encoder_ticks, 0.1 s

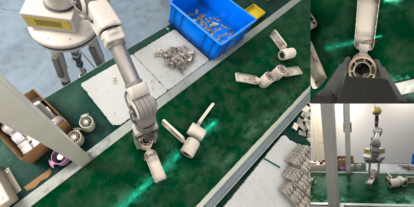R joints 47 70 -13 45 12 54 6, 460 -573 784, 10 -19 -98, -89 -46 0, 56. Torso joints 218. Camera 438 -765 1559, 5 42 -90, 99 8 9
2580,2840,1896,2564,2186,2665,2122,56,218

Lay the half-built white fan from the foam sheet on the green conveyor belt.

2579,2831,1896,2568,2186,2669,2122,80,218
